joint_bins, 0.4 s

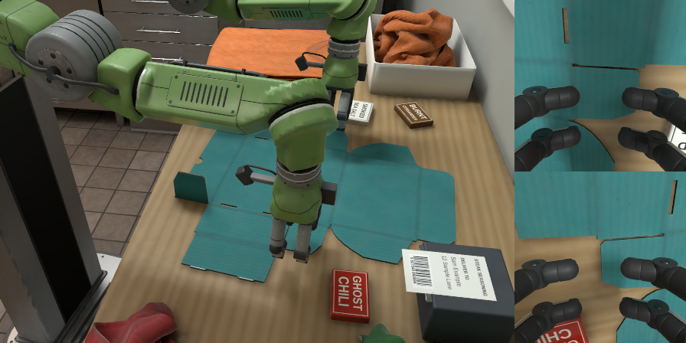R joints 2 19 46 26 44 -111 -56, 613 -185 41, 1 14 -99, 1 99 14, 31, tips 18 -23 131, 18 23 131, -18 23 131, -18 -24 131. L joints -1 23 29 44 48 -119 -47, 613 152 40, 0 -14 -99, 0 99 -14, 31, tips 18 23 131, 18 -23 131, -18 -23 131, -18 23 130. Torso joints 829. Base. Camera 709 -727 613, -22 75 -63, 96 28 0

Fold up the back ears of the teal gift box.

128 129 127 128 128 129 128 62 128 128 128 128 128 128 128 128 128 128 128 128 128 129 127 127 128 129 127 63 128 128 128 128 128 128 128 128 128 128 128 128 128 128 128 128
